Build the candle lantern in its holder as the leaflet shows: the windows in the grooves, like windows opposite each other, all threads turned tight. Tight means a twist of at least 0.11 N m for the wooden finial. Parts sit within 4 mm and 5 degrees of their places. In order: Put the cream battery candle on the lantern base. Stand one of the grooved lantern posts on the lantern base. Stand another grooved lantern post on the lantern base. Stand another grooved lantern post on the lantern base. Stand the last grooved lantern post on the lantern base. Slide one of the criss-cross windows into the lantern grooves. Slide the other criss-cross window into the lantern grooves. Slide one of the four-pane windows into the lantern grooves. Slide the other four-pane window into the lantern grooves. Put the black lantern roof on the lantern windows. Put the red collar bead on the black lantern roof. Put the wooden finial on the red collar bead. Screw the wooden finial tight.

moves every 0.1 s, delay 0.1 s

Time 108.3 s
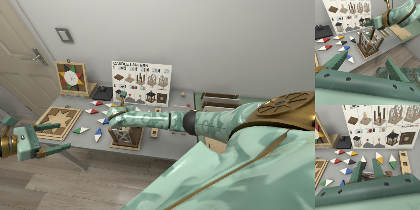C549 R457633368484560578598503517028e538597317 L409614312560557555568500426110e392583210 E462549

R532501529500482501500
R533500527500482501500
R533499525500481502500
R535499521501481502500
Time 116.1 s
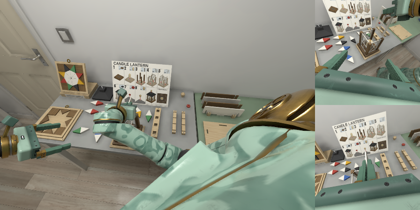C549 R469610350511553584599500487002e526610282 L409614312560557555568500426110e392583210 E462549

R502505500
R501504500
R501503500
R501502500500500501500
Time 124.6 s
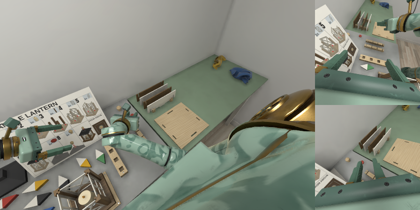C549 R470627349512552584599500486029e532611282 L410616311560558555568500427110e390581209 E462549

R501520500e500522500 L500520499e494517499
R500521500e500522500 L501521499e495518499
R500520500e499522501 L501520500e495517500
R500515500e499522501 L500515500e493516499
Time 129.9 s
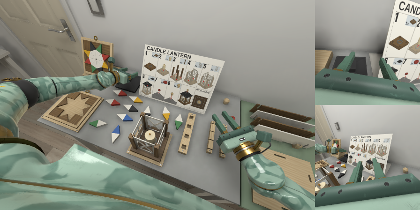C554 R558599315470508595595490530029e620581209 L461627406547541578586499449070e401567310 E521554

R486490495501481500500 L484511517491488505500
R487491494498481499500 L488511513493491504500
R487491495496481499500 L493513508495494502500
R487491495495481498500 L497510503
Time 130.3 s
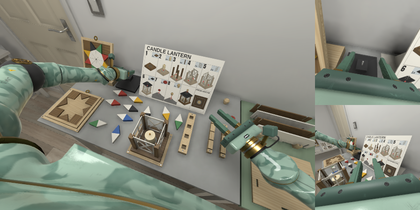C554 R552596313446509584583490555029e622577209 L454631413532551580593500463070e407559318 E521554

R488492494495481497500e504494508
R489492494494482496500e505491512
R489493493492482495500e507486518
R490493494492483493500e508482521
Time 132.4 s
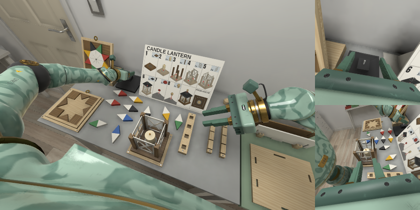C554 R539591305419557516519500598029e626558238 L454634414531553579593500464070e410560319 E521554

L500504502
L500505502
L500505503
L500504503
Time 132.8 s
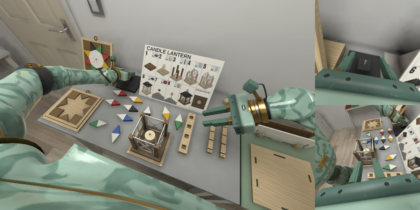C554 R539591305419557516519500598029e626558238 L454636415531553579593500464070e412563319 E521554

L500505502
L499505502500499501500
L500505501
L501504502
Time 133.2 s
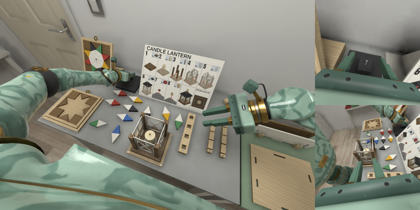C554 R539591305419557516519500598029e626558238 L454639416530553579594500465070e414566319 E521554

L500505502
L499505501
L500505501
L500505500
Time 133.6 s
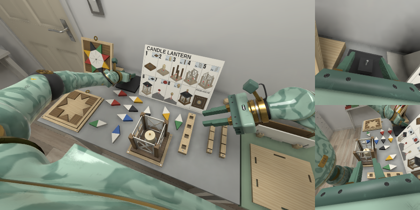C554 R539591305419557516519500598029e626558238 L454641417530553579594500465070e416568319 E521554

L500505501
L500505500
L500505500
L500505500
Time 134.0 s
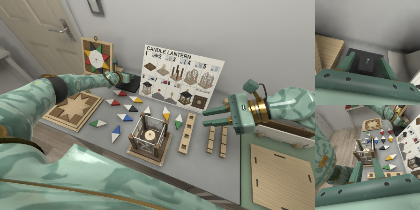C554 R539591305419557516519500598029e626558238 L454643417530553579594500465070e418571318 E521554

L500505500
L500505500
L500505500
L500505500
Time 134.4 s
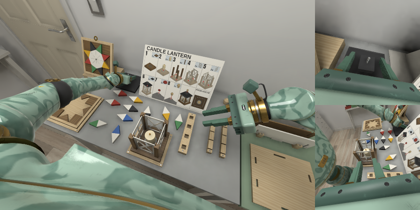C554 R539591305419557516519500598029e626558238 L454646417530553579594500465070e420575316 E521554

hold
L499501499
hold
hold
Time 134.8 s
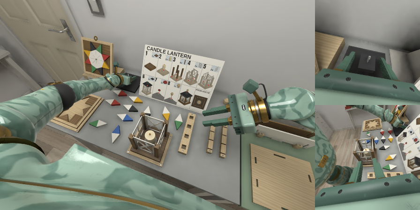C554 R539591305419557516519500598029e626558238 L454647417530553579594500465070e422577315 E521554

L500499500
hold
hold
L500499500
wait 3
L500499499500500500460
L500499499500500500460
L500499500500500500460
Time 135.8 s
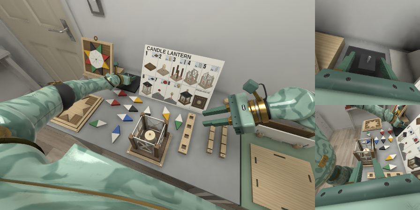C554 R539591305419557516519500598029e626558238 L454647417530553579594500465068e422577316 E521554

L500500500500500500461
hold
hold
hold
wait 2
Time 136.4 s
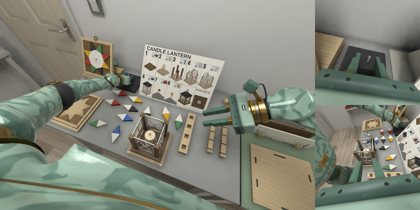C554 R539591305419557516519500598029e626558238 L454647417530553579594500465040e422577316 E521554

hold
L500493500
L500481498501500500500
L498467495
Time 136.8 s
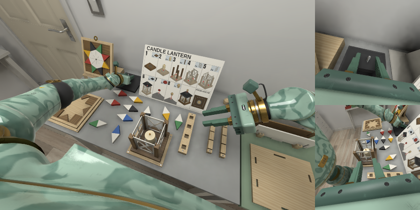C554 R539591305419557516519500598029e626558238 L454645417530553579594500465040e421575316 E521554

L495460488501500500500
L494455485502500499500
L495453485502501499500
L495452485502501499500
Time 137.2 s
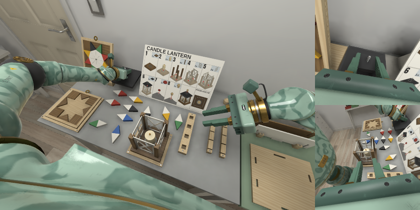C554 R539591305419557516519500598029e626558238 L452628412530551581594501465040e408558319 E521554

L495452486502501500500
R500500499 L498453484504502500500
L501454480505504499500
L506460475507508498500
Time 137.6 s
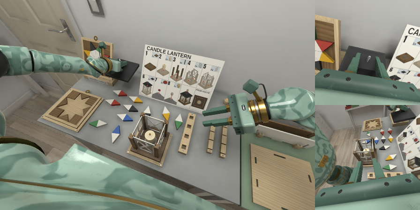C554 R539591305419557516519500598029e626558238 L451609406531548582593502463040e396543315 E521554

L511468470509512498500
L516478467509515498500
L519485464509517498500
L521491462507518498500
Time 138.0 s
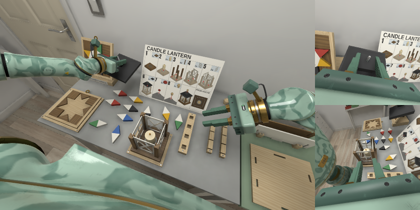C554 R539591305419557516519500598029e626558238 L455598393546538580585505448040e386541305 E521554

L521495461504519499500
L522497461501519500500
L522499461499519502500
L520501463498518503500
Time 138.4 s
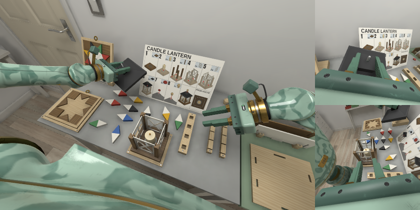C554 R539591305419557516519500598029e626558238 L464597376566534567569506428040e380542298 E521554

L518501466497516504500
L517501468496514505500e496503493
L517501467495515507500e497505494
L517503464495516508500
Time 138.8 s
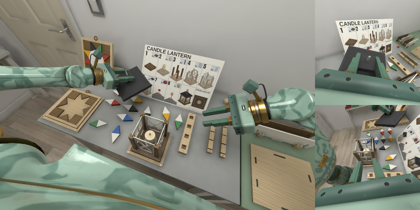C554 R539591305419557516519500598029e626558238 L471598362577542548551506414040e378542295 E521554

L517502463495517508500
L518501463495517508500
L518502462496517508500
L517502461497517507500
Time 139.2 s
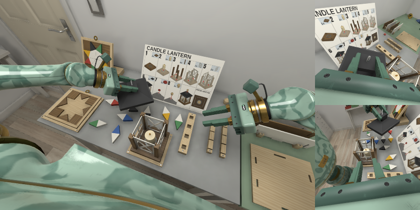C554 R539591305419557516519500598029e626558238 L478599347580554526529503404040e378543294 E521554

L517502461498518506500
L518501460498519504500
L518501460499519502500
L518500461499519499500
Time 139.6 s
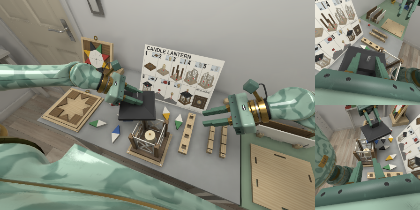C554 R539591305419557516519500598029e626558238 L485600330579561503502501400040e380544297 E521554

L517500463499518497500
L515500465499517496500
L513499469499515496500
L511500473498513496500
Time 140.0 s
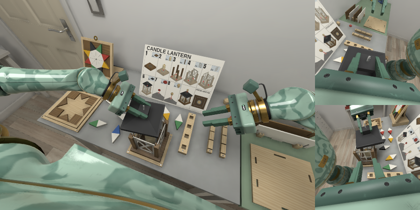C554 R539591305419557516519500598029e626558238 L492601315580557481477500403040e383548300 E521554

L509503480499509497500
L506506486499506498500
L503504492499504498500
hold
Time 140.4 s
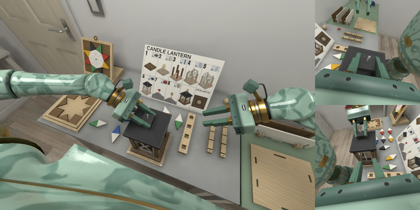C554 R539591305419557516519500598029e626558238 L496602307579554470465500406040e385552302 E521554

L500499500500500500500
hold
hold
hold
L500502499
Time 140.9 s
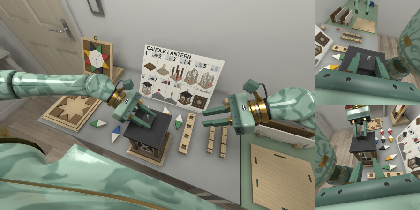C554 R539591305419557516519500598029e626558238 L496602307579553470464500407040e386553302 E521554

L500504498
L500505498
L500504499
L500503499
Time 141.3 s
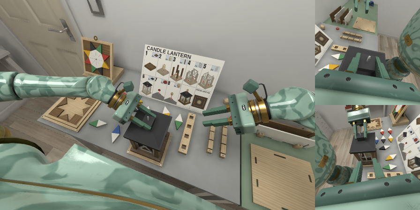C554 R539591305419557516519500598029e626558238 L496604306579553470464500407040e386554302 E521554

L500503499
L500502500
L499502500
L499502500
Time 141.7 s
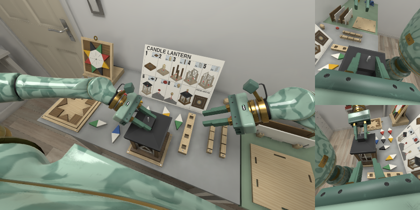C554 R539591305419557516519500598029e626558238 L496606306579553470464500407040e386554302 E521554

L500503499
L500503499
L500504500
L500504500
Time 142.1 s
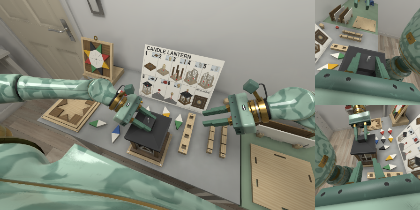C554 R539591305419557516519500598029e626558238 L496607306579553470464500407040e386555302 E521554

L500503500
hold
hold
R508507505500503500517 L499501499501500500526
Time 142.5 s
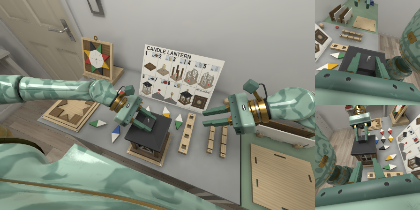C554 R539591305419557516519500598029e626558238 L496608306579553470464500407040e387556302 E521554

R518515511500507500500
R527523516500511500500
R533527519500514501500 L500497500
R536530521501516501500 L497487501500500501500
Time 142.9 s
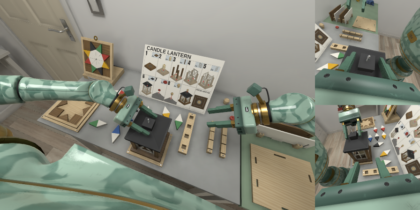C554 R548598310422557525530500595046e627560235 L496608306579553470464500407066e387556302 E521554

R537531522501516500500 L492477503500500502500
R538531522501516500500 L482472506501501504500
R539531523501516500500 L472471510501501505500
R539531523500517500500 L462475514501500506500
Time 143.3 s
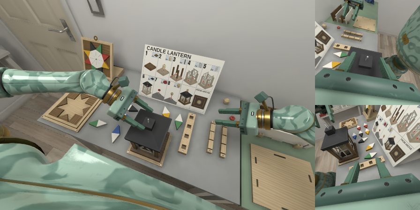C554 R564611320429556543551500586046e627565229 L490599308577557470464500407066e383550300 E521554

R538531522500517500500 L454479517501500507500
R538531522501517500500 L451481518501499505500
R539531522501516500500 L452481518501498502500
R539531522501516500500 L454481517500498499500
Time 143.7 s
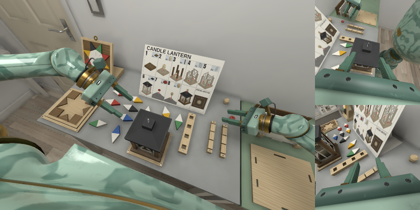C554 R580624329441555559570500571046e624571229 L471590315573563472466499406066e375538291 E521554

R539531522501517500500 L457482517500497497500
R537529521501516500500 L463484515500496496500
R534527519501514500500 L469487513499496496500
R530524517501512500500 L478496509499497497500
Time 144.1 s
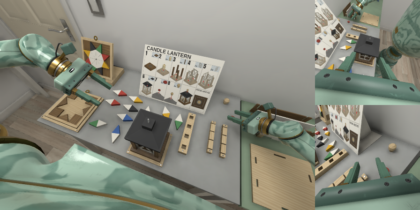C554 R597637338454554571584500554046e618578232 L454582322577560477471501404066e371529280 E521554

R525521514500511500500 L486504506
R516518510500508500500 L493505502500499499500
R509516506501505500500
R504510502 L500500499
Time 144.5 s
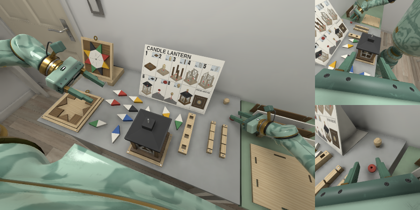C554 R606646343464553576590500543046e611584237 L449583324579558479473501404066e370527277 E521554

hold
hold
hold
hold
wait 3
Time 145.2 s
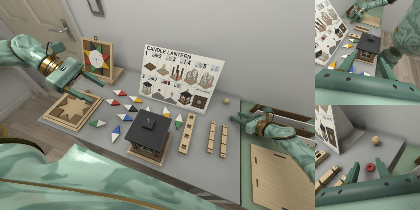C554 R606648343465553577591500542046e609585238 L449583324579558479473501404066e370527277 E521554

R500500501
R500502502
R500504502
R500505502
R499505503
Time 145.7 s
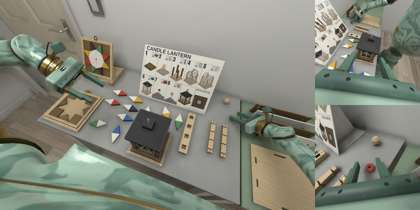C554 R606649344465553577591500542046e608586240 L449583324579558479473501404066e370527277 E521554

R499505503499500500500
R500505502
R500505501
R500507499
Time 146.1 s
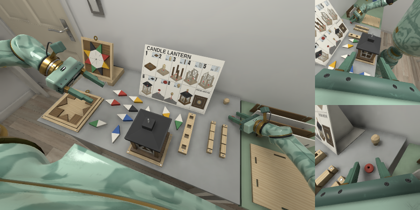C554 R606651345464553577591500542046e606586243 L449583324579558479473501404066e370527277 E521554

R501508498
R502499498
hold
hold
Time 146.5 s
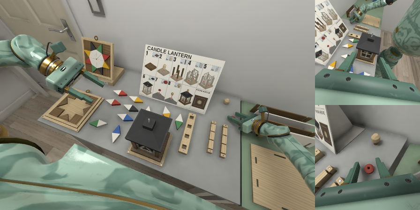C554 R607652346466555576591499541046e606586244 L449583324579557479473501404066e371527278 E521554

hold
hold
hold
R500492499
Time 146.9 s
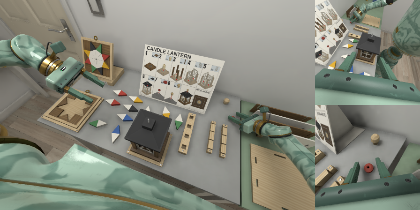C554 R606651345465554577591500542046e606586243 L449583324579558479473501404066e370527278 E521554

R500487498
R500489499
hold
hold
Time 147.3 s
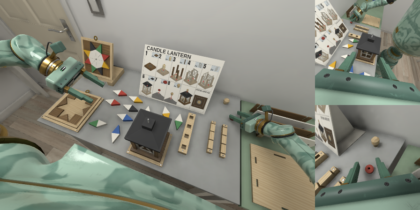C554 R606648345465554577591500541046e608585241 L449583324579558479473501404066e370527278 E521554

hold
R500501500
R500503500
R499504500501500500500
